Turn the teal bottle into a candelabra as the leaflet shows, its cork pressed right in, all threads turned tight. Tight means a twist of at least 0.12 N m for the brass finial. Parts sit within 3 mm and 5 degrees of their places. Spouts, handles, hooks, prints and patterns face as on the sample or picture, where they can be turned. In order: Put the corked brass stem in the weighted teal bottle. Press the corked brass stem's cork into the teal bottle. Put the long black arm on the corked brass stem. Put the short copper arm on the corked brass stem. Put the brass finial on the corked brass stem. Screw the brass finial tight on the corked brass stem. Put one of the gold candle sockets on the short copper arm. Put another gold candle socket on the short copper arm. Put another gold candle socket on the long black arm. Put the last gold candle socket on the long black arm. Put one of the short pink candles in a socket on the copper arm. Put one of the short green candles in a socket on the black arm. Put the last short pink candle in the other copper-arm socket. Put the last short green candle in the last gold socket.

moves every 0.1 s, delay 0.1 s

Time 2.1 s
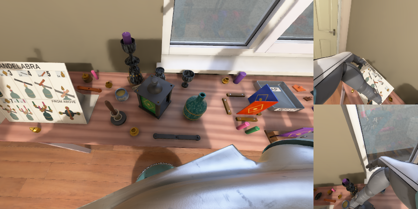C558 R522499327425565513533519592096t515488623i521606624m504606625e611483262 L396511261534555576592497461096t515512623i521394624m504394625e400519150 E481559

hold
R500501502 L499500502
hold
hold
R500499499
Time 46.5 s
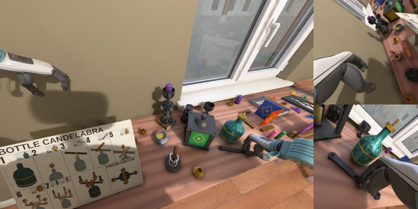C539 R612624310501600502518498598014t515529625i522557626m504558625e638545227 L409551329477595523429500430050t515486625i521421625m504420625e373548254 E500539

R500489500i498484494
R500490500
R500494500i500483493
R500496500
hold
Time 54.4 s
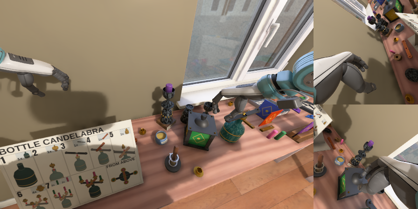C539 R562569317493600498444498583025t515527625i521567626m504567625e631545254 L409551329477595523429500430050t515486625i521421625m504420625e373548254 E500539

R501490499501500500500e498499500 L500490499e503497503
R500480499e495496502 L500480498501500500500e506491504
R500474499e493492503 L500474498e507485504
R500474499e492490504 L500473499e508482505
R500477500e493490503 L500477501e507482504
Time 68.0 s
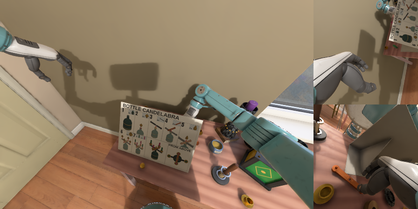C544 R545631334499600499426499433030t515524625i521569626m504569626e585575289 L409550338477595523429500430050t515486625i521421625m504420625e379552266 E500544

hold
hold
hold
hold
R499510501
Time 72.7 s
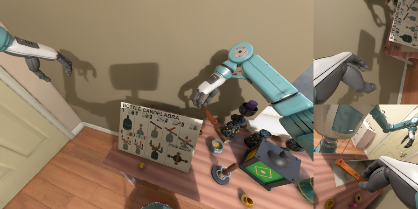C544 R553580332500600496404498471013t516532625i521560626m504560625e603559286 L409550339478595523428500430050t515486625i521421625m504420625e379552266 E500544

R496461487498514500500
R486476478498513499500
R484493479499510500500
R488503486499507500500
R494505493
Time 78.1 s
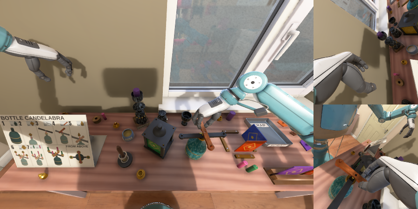C544 R551595313499600494400499496013t515532625i521560626m504560626e619568268 L409550338478595523429500430050t515486625i521421625m504420625e379552265 E500544

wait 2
R499502501
R499504501500501500500
R500507500
R500507500
R500508500t503520492
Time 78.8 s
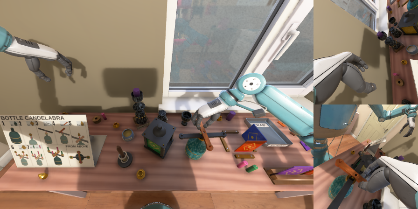C544 R551597313499600494400499496013t515532625i521560626m504560626e619568268 L409550338477595523429500430050t515486625i521421625m504420625e379552265 E500544

R500507500
hold
R500501500
hold
hold
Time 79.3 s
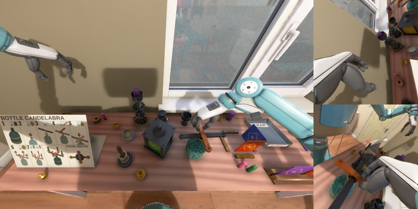C544 R551600313499600494400499496013t516532624i521560626m504560626e619569267 L409550338477595523429500430050t515486625i521421625m504420625e379552265 E500544

hold
R500500499500498502500
R501501499499497503500
R501502500
R500503500
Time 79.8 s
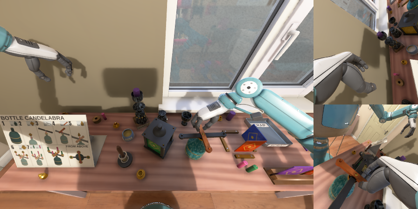C544 R551600313497600493400496494013t516532624i521560626m504560626e619570267 L409550339477595523429500430050t515486625i521421625m504420625e379552265 E500544

R500504500
R500504500
hold
hold
hold
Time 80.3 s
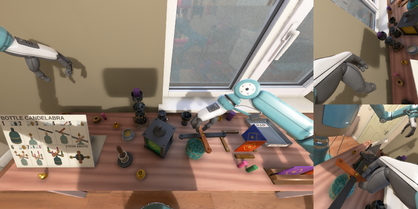C544 R551602313497600493400496494013t516532624i521560626m504560626e618571266 L409550338477595523429500430050t515486625i521421625m504420625e379552265 E500544

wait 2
Rt501510498i500493498m500496499
R500499500t499500500i500499500m500499500
R500498500t500499500i500501500m500501500
R500498500t500499500i500502500m500502500
R500498500t500499500i500502500m500503500
R500496500t500498500i500503500m500503500
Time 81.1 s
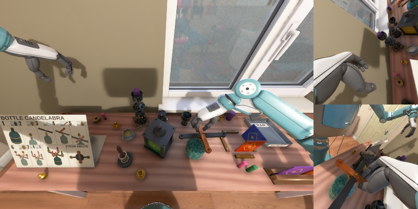C544 R551601313497600493400496494017t515530624i521562626m504561626e618570266 L409550339477595523429500430050t515486625i521421625m504420625e379552265 E500544

R500489500t500495499i500506499m500505499
R501481500t500497500i500505499
R504473500t500499500i500503499
R510470500e505484503
R527476502i500499500
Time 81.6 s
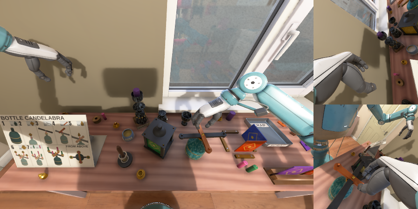C544 R552594313497600493400496494026t515526624i521567625m503567625e619568268 L409550339477595523429500430050t515486625i521421625m504420625e379552265 E500544

R544485503m501500500
R554492503
R556496503
R556498503
R556499503
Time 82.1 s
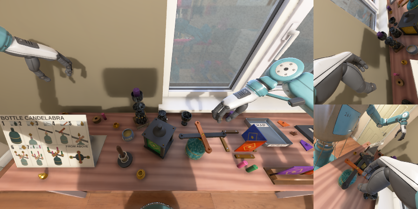C544 R574586314496600494400496494025t515527624i521567625m504567625e626561261 L409550338478595523428500430050t515486625i521421625m504420625e379552265 E500544

R556499504
R555499504
R556498504
R555498503
R553499503e499487506
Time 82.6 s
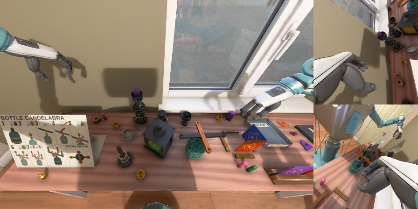C544 R603585316496600493400495494025t515527624i521566625m504567625e629557257 L409550338478595523428500430050t515486625i521421625m504420625e379552265 E500544

R548499504e497484510
R537499503e497485510
R524499502e497489509
R513499501e498493505
hold
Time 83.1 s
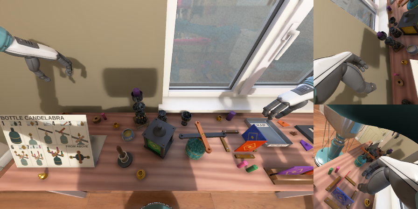C544 R625584317496600493400495494025t515527624i521566625m504567625e628550262 L409550338477595523429500430050t515486625i521421625m504420625e379552265 E500544

hold
hold
hold
hold
B500496500
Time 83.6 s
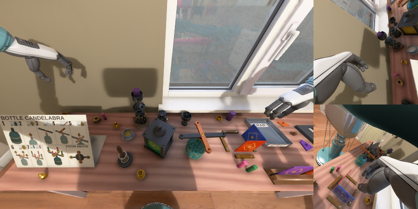C544 R626584317497600493400496494025t515527624i521566625m504567625e628550262 L409550339477595523429500430050t515486625i521421625m504420625e379552265 E500544

B500484501
B500468501
B500456501
R503502500 B500454501
B500460502
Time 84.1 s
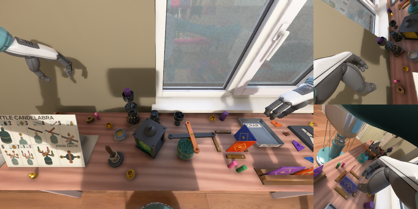C544 R626585317497600493400496494025t515527624i521566625m504567625e625550262 L409550339478595523428500430050t515486625i521421625m504420625e376552265 E500544

B500474501
hold
hold
hold
hold
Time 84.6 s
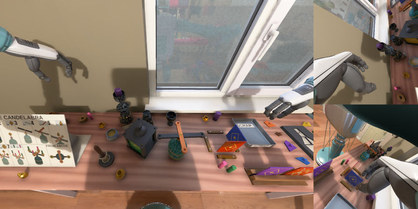C544 R626584317497600493400496494025t515527624i521566625m504567625e628550262 L409550339477595523429500430050t515486625i521421625m504420625e380552265 E500544

hold
hold
hold
hold
hold
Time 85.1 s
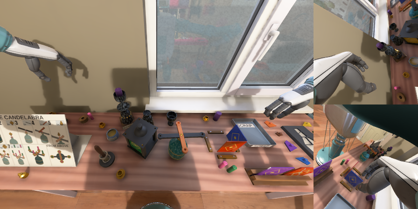C544 R626585317497600493400496494025t515527624i521566625m504567625e628550262 L409550339478595523429500430050t515486625i521421625m504420625e379552265 E500544

hold
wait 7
L497507492499501500500t500495499i500504500m500503500
L493515482498503499500t500493499i500505500m500504500
L487523471498504498500m500504500
L485527465497505498500t500496500i500505500m500504500
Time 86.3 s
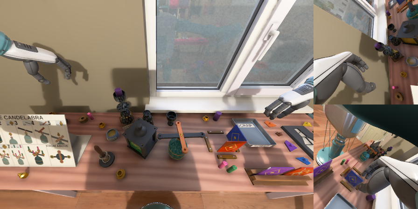C544 R626585317497600493400496494025t515527624i521566625m504567625e627550262 L407553335478595522427499431044t515483624i521424625m504423625e377553261 E500544

L486527465497505498500t500497500m500504500
L488525469497505498500t500502500i500499500m500499500e481463439
L489525470496505498500t500491499i500506499m500503500e488433437
L486528466496505498500t500499500i500501500e499426441
L481531463496505498500t500491499i500506499
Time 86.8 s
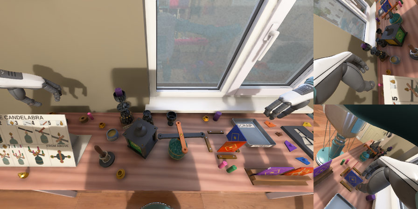C544 R626585317497600493400496494025t515527624i521566625m504567625e628550262 L401567318483597519421499438037t515479624i521427625m504426625e367539232 E500544

L475532463497504497500t500503501i500498501m500500501
L474534465496505497500m500500501
L472535468496506497500
L470535470496506498500
L467535472496506498500
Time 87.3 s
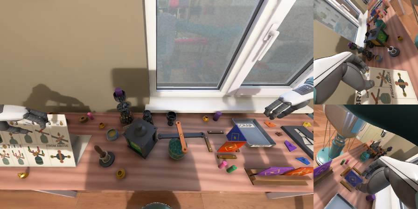C544 R626585317497600493400496494025t515527624i521566625m504567625e628550262 L389584300489598514416499446033t515477624i521429626m504428626e370522213 E500544

L465534475495506498500
L462534478495507498500
L461533481496507498500
L460533482496506498500
L460533483496505499500
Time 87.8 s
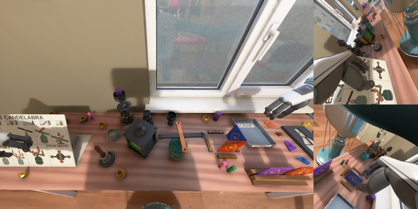C544 R626585317497600493400496494025t515527624i521566625m504567625e628550262 L371601287495600508410499456034t515477625i521429626m504429626e369527213 E500544

L460534483496506499500
L463535485496506498500
L472539489496506498500
L483539493496505499500
L492532497
